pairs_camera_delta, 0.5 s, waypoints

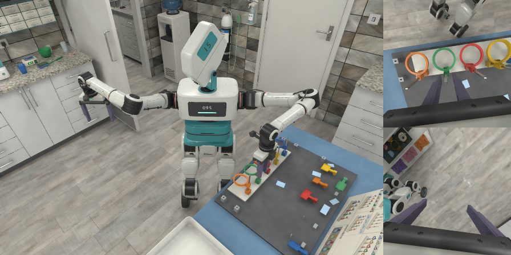R -517 -47 1413, 5 77 64, -100 -2 9, 128. L 345 221 1224, 6 78 62, 71 -47 53, 34. Base. Camera 1079, -5 -77 -64

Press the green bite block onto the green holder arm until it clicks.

R: position x=+0 y=+0 z=+0 | L: position x=+87 y=-35 z=-51 rotation rx=+3.6 ry=+13.4 rz=+8.5 | base forward=+0 left=+0 turn_left=+0.0
